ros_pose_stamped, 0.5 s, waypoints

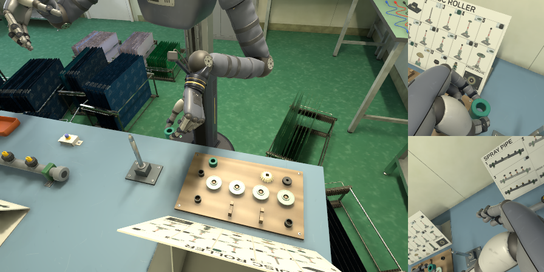R 510 -100 436, -1 90 -44, 93 -15 -33, 96, tips 15 -12 123, 21 106 124, 4 106 125, -13 107 122, -28 104 102. L 489 275 193, 61 -39 -69, -55 -84 -1, 15, tips 15 -24 124, 16 -63 126, 7 -45 62, -10 -43 56, -22 -42 51. Base. Camera 840 617 676, -57 -38 -73, -51 86 -4
right_pose: {position: {x: 0.5101, y: -0.1001, z: 0.4358}, orientation: {x: -0.698, y: -0.482, z: -0.297, w: 0.439}}
right_gripper: {position: 0.0960}
right_thumb: {thumb_x: 0.0149, thumb_y: -0.0121, thumb_z: 0.1231}
right_index: {index_x: 0.0211, index_y: 0.1057, index_z: 0.1242}
right_middle: {middle_x: 0.0039, middle_y: 0.1063, middle_z: 0.1253}
right_ring: {ring_x: -0.0126, ring_y: 0.1067, ring_z: 0.1216}
right_little: {little_x: -0.0282, little_y: 0.1044, little_z: 0.1022}
left_pose: {position: {x: 0.4886, y: 0.2750, z: 0.1931}, orientation: {x: 0.880, y: -0.265, z: 0.378, w: 0.109}}
left_gripper: {position: 0.0150}
left_thumb: {thumb_x: 0.0154, thumb_y: -0.0240, thumb_z: 0.1244}
left_index: {index_x: 0.0159, index_y: -0.0629, index_z: 0.1257}
left_middle: {middle_x: 0.0067, middle_y: -0.0451, middle_z: 0.0623}
left_ring: {ring_x: -0.0098, ring_y: -0.0428, ring_z: 0.0558}
left_little: {little_x: -0.0217, little_y: -0.0416, little_z: 0.0511}
base: {forward: 0.0000, left: 0.0000, turn_left: 0.000}

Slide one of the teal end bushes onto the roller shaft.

right_pose: {position: {x: 0.5102, y: -0.0998, z: 0.4359}, orientation: {x: -0.697, y: -0.482, z: -0.297, w: 0.439}}
left_pose: {position: {x: 0.5337, y: 0.1986, z: 0.2157}, orientation: {x: 0.858, y: -0.329, z: 0.368, w: 0.141}}
left_gripper: {position: 0.0005}
left_thumb: {thumb_x: 0.0170, thumb_y: -0.0433, thumb_z: 0.1195}
left_index: {index_x: 0.0184, index_y: -0.0456, index_z: 0.1198}
left_middle: {middle_x: 0.0067, middle_y: -0.0452, middle_z: 0.0622}
left_ring: {ring_x: -0.0099, ring_y: -0.0423, ring_z: 0.0560}
left_little: {little_x: -0.0210, little_y: -0.0410, little_z: 0.0515}
base: {forward: -0.0002, left: 0.0000, turn_left: 0.000}
